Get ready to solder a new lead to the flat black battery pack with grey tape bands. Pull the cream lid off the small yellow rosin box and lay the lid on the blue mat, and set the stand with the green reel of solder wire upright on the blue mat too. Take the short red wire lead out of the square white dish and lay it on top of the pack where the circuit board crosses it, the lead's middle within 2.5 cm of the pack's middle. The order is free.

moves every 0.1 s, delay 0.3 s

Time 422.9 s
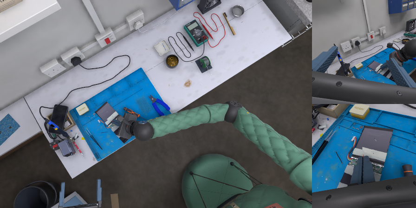C581 R445760268427564522529500596001e600770282 L432694210495507600590543501110e475779077

R501499500500500500514
R501498500500500500513
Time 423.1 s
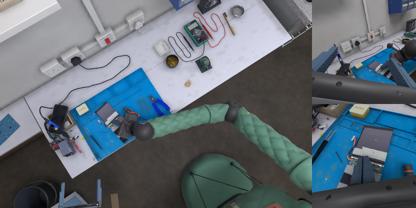C581 R445760267427564522529500596001e600770282 L432694210495507600590543501110e475779077

hold
hold
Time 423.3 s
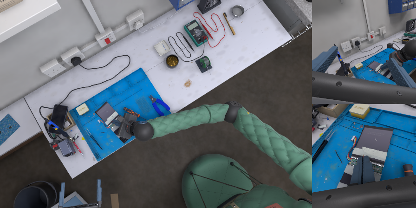C581 R445760268427564522529500596001e600770282 L432694210495507600590543501110e475779077

hold
hold
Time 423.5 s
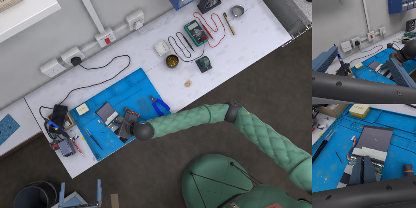C581 R445760268427564522529500596015e600770282 L432694210495507600590543501110e475779077

R500492498501499502500
R497480497501498504500
R492471494500496508500
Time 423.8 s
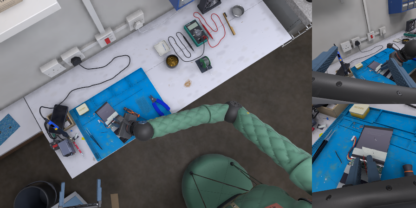C581 R445760268427564522529500596014e600770282 L432694210495507600590543501110e475779077

R485467490500493513500e494499497
R482468488501491516500e495502495
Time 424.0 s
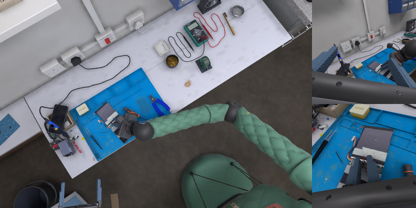C581 R445758267425563522528500596014e599769282 L432694210495507600590543501110e475779077

R481467487501490517500e496498499
R482465490501491518540e497491506
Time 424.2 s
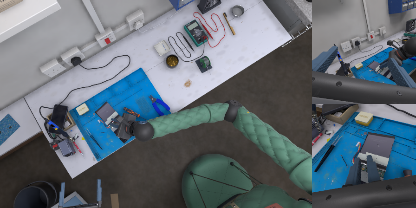C581 R442751266420558519525502597014e598769282 L432694210495507600590543501110e475779077

R484465495502492518540e499482516
R485464499502492518540e500479519
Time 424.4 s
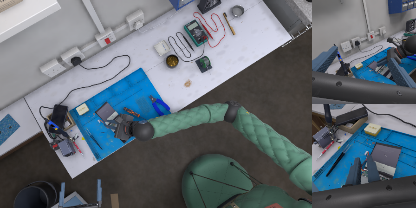C581 R438745263413547514517504598014e598768282 L432694210495507600590543501110e475779077

R488463503502492518500e500477520
R490463505502492519500e500479517
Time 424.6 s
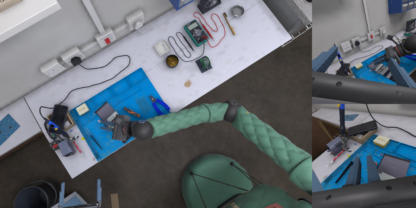C581 R434737261407536508511505599030e598765285 L432694210495507600590543501110e475779077

R492462506502493519500
R494463507502494519500
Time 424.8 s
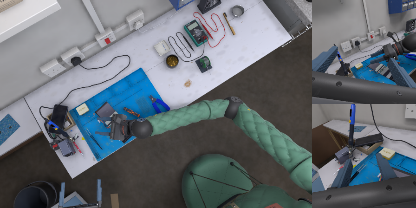C581 R430730261403523503504504600060e598760290 L432694210495507600590543501110e475779077

R495464509503495519500e496494502
R497464511503495519500e495493502
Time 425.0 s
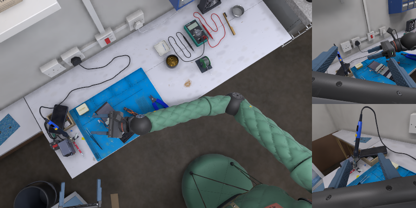C581 R428722263400509498498503600060e598757292 L432694210495507600590543501110e475779077

R500464511503495519500
R502464511503495520500
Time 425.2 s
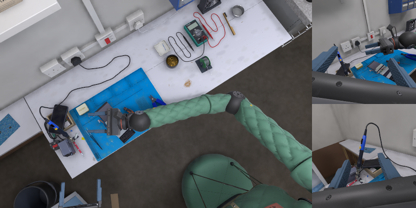C581 R426715264400496494494500600060e598756293 L432694210495507600590543501110e475779077

R504466510503496519500
R505467511503496520500
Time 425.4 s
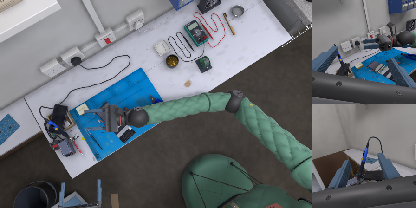C581 R425707267402482490490497599060e597756293 L432694210495507600590543501110e475779077

R508468511504496520500
R507475507505494516500
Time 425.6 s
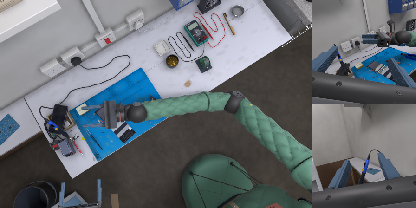C581 R426700269406469486487493599060e596756291 L432694210495507600590543501110e475779077

R503486499508490511500
R499498493510487505500
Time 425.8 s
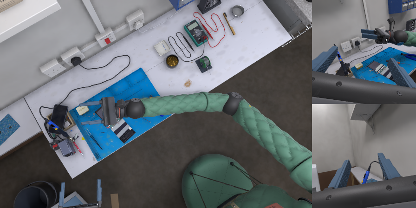C581 R427693271412456482486489598060e594757289 L432694210495507600590543501110e475779077

R497510489511486498500e496449529
R494518490512486493500
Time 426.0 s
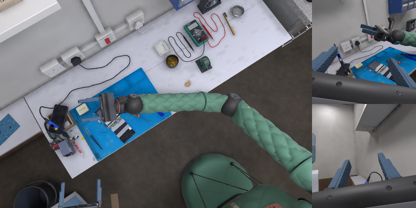C581 R428689272418448475482482597060e593753292 L432694210495507600590543501110e475779077

R491524493511489489500
R488529497510491486500
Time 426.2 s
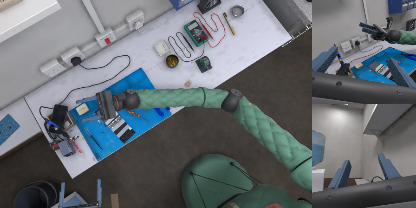C581 R427690270422449463473474593060e593742298 L432694210495507600590543501110e475779077

R487532501510492484500
R486533504509494483500
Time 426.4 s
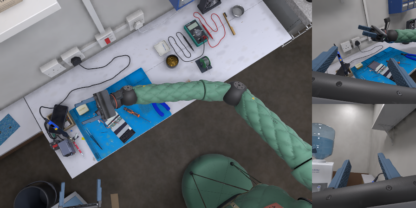C581 R425695268424457451462469587060e592731303 L432694210495507600590543501110e475779077

R486534507508496482500e481452500
R487535509507498481500e479454497
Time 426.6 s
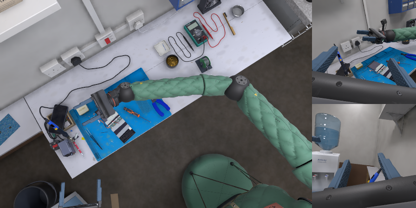C581 R422702268423469444453467582060e590721306 L432694210495507600590543501110e475779077

R488534511507500482500e478460493
R489535512506501481500
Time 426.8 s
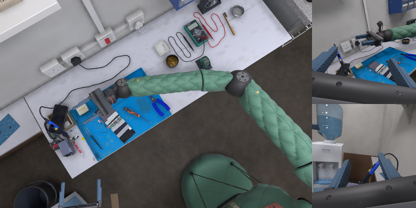C581 R419710269422483439446469578060e587711307 L432694210495507600590543501110e475779077

R490533513505502481500
R494533514505503481500
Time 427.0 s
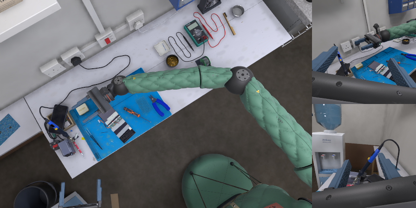C581 R416718272422496438441473576060e584702307 L432694210495507600590543501110e475779077

R498532513506503481500
R501531514506504481500
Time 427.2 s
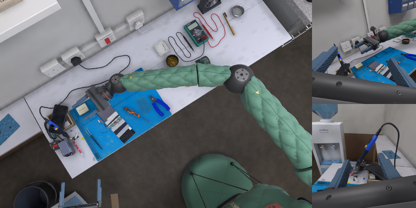C581 R413725275422509439438479576060e580695305 L432694210495507600590543501110e475779077

R502531513506505481500e475472480
R504529514505506482500
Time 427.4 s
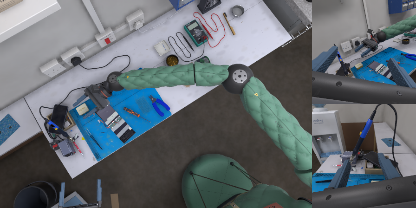C581 R412733278423522441437485576060e577688303 L432694210495507600590543501110e475779077

R505527516505507482500
R505523516505507485500
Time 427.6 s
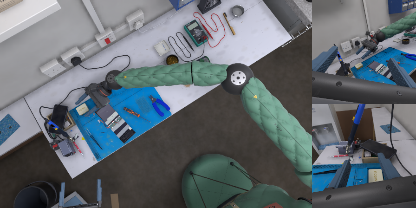C581 R412740281425535444438490578060e574682300 L432694210495507600590543501110e475779077

R504514511504505490500
R504508506503503494500
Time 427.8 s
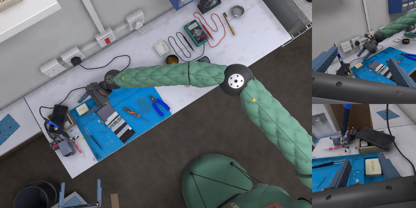C581 R412747284428547449440496580060e570676297 L432694210495507600590543501110e476779077

R503503502
hold
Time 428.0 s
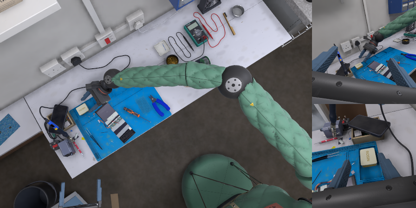C581 R413752287431555454444499583060e568673295 L432694210495507600590543501110e476779077

hold
hold
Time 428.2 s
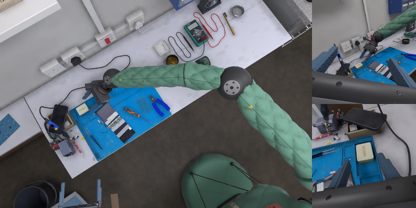C581 R413753288432558456445500584060e567672294 L432694210495507600590543501110e476779077

R494503495
R487508490
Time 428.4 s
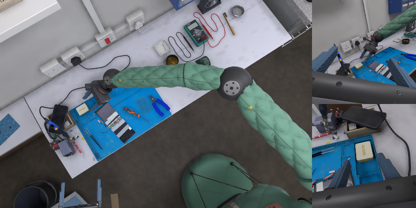C581 R413753288432559456445500584060e567672294 L432694210495507600590543501110e476779077

R484510487e479531482
R485507490500500500500
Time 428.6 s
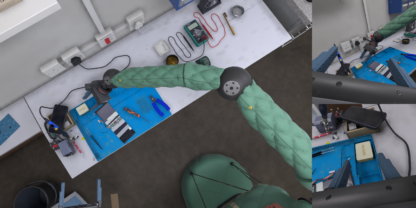C581 R412754288432559456445499584060e566672293 L432694210495507600590543501110e476779077

R488504491
R491501492
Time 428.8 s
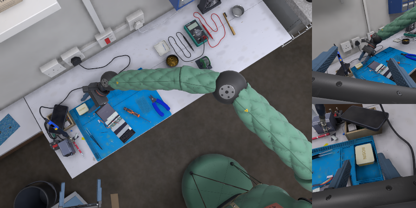C581 R408757285432559456445500584060e563677290 L432694210495507600590543501110e475779077

R495499495
hold
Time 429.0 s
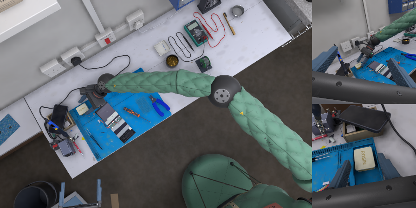C581 R405758283432559456445500584060e560680288 L432694210495507600590543501110e475779077

hold
R502499500500500500497
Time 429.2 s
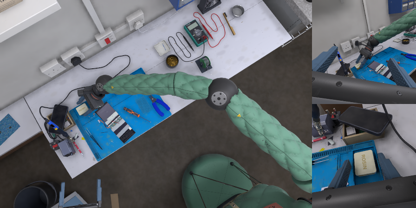C581 R403758282432559456445500584060e559681286 L432694210495507600590543501110e475779077

hold
R502498499500500500497
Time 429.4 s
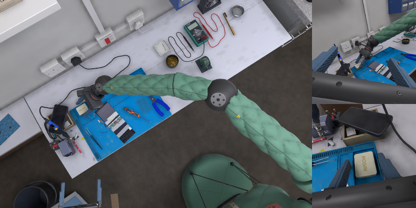C581 R403758282432559456445500584060e559681286 L432694210495507600590543501110e475779077

hold
R502498500500500500497
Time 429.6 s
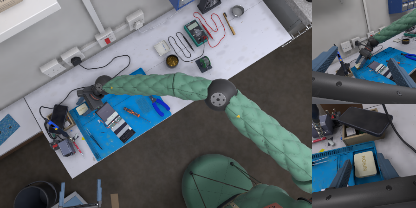C581 R403759282432559456445500584057e558681286 L432694210495507600590543501110e475779077

hold
R501498500500500500497
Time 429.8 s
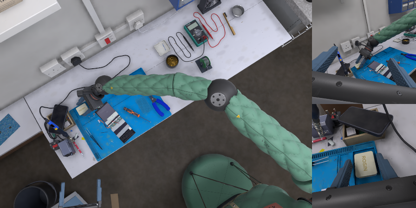C581 R403758282432559456445500584054e559681286 L432694210495507600590543501110e475779077

hold
R502498499500500501497
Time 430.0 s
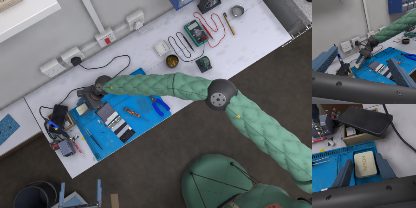C581 R403759282433559456445500584051e558681286 L432694210495507600590543501110e475779077

hold
R502498500500501500497
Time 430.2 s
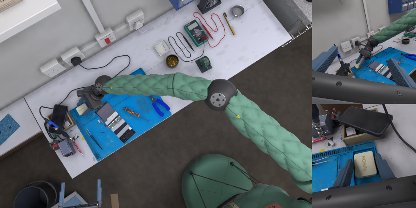C581 R403759282433559455445500583048e558681286 L432694210495507600590543501110e475779077

hold
R502498499500500500497
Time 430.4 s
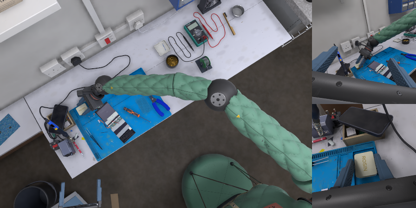C581 R403759282432558456445500584045e559681286 L432694210495507600590543501110e475779077

R503498497
R504497496
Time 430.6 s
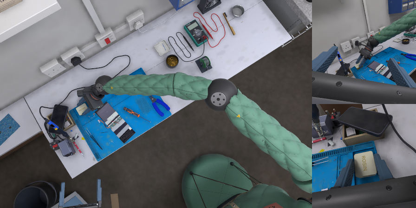C581 R403758282432559456446500584044e559681286 L432694210495507600590543501110e475779077

R504497497
hold
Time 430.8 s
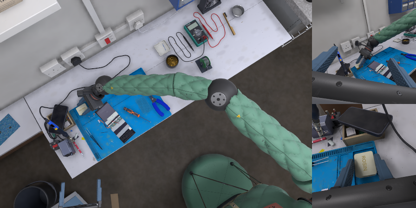C581 R404758282432559456445500584043e559681286 L432694210495507600590543501110e475779077

R502498498
hold
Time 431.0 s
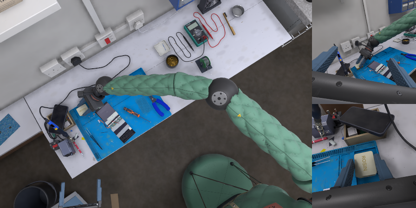C581 R404758281432559456445500584043e559680287 L432694210495507600590543501110e475779077

hold
R502498499
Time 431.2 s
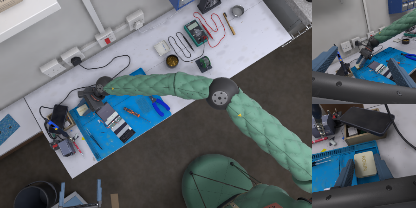C581 R404758281432559456445500584043e560680287 L432694210495507600590543501110e475779077

hold
R502498498
R503498498
hold
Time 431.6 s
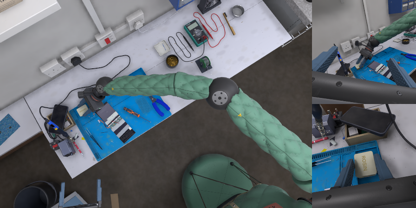C581 R404758280432559456445500584043e560680287 L432694210495507600590543501110e475779077

hold
R503498498
